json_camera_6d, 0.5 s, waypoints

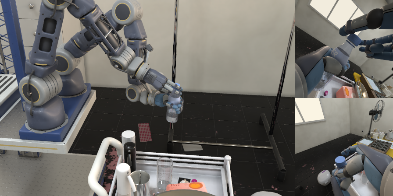R 100 -42 1234, 75 36 56, 40 43 -81, 59, tips 12 6 104, 20 72 105, 5 83 103, -8 34 55. L 113 34 1237, 28 46 -84, -96 15 -23, 0, tips 13 -33 99, 16 -43 99, 4 -34 102, -9 -39 100. Camera 913, 0 -88 -48
{"right": {"position": [0.100, -0.042, 1.234], "rotation": [0.529, -0.829, -0.179, 0.398, 0.429, -0.811], "gripper": 0.059, "thumb": [0.012, 0.006, 0.104], "index": [0.020, 0.072, 0.105], "middle": [0.005, 0.083, 0.103], "ring": [-0.008, 0.034, 0.055]}, "left": {"position": [0.113, 0.034, 1.237], "rotation": [-0.022, -0.875, -0.484, -0.960, 0.154, -0.234], "gripper": 0.000, "thumb": [0.013, -0.033, 0.099], "index": [0.016, -0.043, 0.099], "middle": [0.004, -0.034, 0.102], "ring": [-0.009, -0.039, 0.100]}}

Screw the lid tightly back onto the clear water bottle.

{"right": {"position": [0.100, -0.042, 1.234], "rotation": [0.529, -0.829, -0.179, 0.398, 0.429, -0.811], "gripper": 0.051, "thumb": [0.012, 0.007, 0.104], "index": [0.019, 0.072, 0.105], "middle": [0.005, 0.071, 0.105], "ring": [-0.008, 0.034, 0.055]}, "left": {"position": [0.113, 0.034, 1.237], "rotation": [-0.025, -0.874, -0.486, -0.959, 0.158, -0.234], "gripper": 0.000, "thumb": [0.014, -0.071, 0.074], "index": [0.017, -0.028, 0.092], "middle": [0.005, -0.025, 0.096], "ring": [-0.009, -0.036, 0.098]}}
